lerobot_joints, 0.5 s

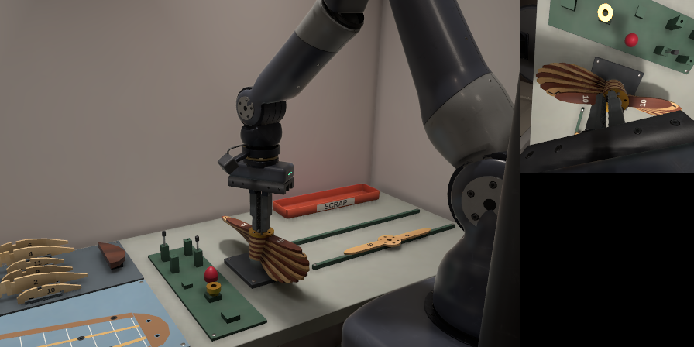R joints -15 37 96 0 46 70, 466 114 105, 0 0 -100, 82 57 0, 7. Torso joints 519. Base. Camera -277 539 476, 83 -47 -30, -50 -87 0
{"j1.pos": -15.5, "j2.pos": 37.2, "j3.pos": 96.2, "j4.pos": 0.3, "j5.pos": 46.3, "j6.pos": 70.2, "grip.pos": 6, "t1.pos": 519.1, "forward.pos": 0.0, "left.pos": 0.0, "turn_left.pos": 0.0}

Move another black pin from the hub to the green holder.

{"j1.pos": -18.5, "j2.pos": 32.1, "j3.pos": 88.3, "j4.pos": 0.2, "j5.pos": 59.4, "j6.pos": 73.4, "grip.pos": 6, "t1.pos": 519.1, "forward.pos": 0.1, "left.pos": -0.1, "turn_left.pos": 0.0}
